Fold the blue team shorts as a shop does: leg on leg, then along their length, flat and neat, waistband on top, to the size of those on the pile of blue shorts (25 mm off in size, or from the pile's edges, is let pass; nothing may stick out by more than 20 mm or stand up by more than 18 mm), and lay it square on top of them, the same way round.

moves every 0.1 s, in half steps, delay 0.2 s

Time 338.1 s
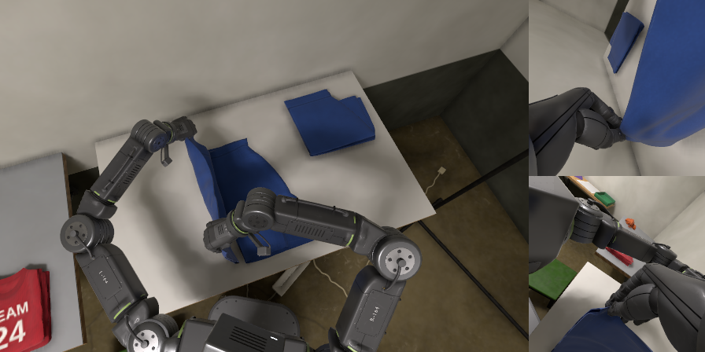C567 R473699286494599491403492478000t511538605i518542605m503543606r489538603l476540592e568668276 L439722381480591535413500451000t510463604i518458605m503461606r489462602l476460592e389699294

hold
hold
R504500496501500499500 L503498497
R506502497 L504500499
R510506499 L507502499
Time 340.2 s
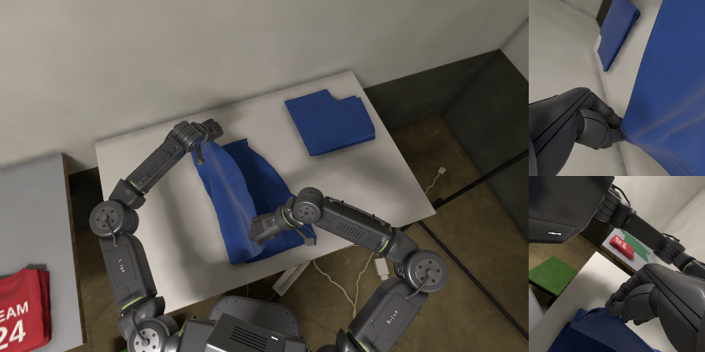C567 R500720295484598489404482477000t511538605i518542605m503543606r489538602l476540592e591688271 L456736387470590531417492445000t510463604i518458605m503461606r489462602l476460592e403701304

R543540512497500506500 L528524507498496504500
R543540512497500506500e522532483 L528524507498496504500
R543540512498498507500e521528481 L528524507498496504500
R543540512 L528524507500494506500
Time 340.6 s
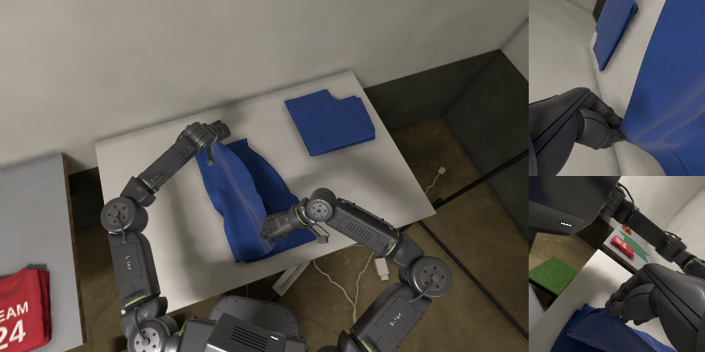C567 R507727297480597487405477477000t511538605i518542605m503543606r489538602l476540592e596695267 L462740389467590529419489443000t510463604i518458605m503461606r489462602l476460592e409702306

R543540512500500506500 L528524507
R540538512498500507500 L528524507498496504500
R540538512498500507500 L527524506498496504500
R540540512498500507500 L527524506498496504500
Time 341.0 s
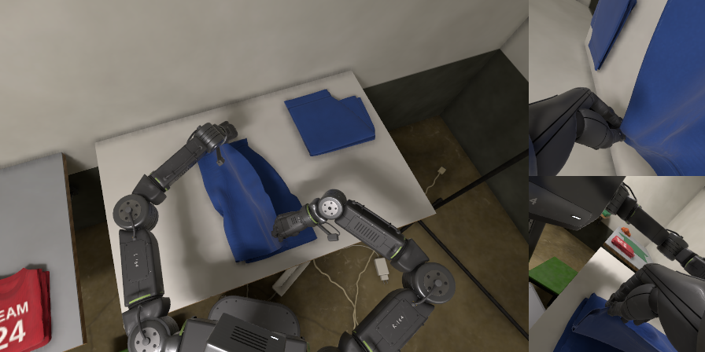C567 R515734300476596486407473476000t511538605i518542605m503543606r489538602l476540592e600700264 L466745391464589528421486441000t510463604i518458605m503461606r489462602l476460592e415704308

R542540511498498504500 L527524506500496503500
R542540511498498504500 L525524507500496503500
R540540512500500506500 L524524505500496506500
R540540512498500507500 L522524504500494506500
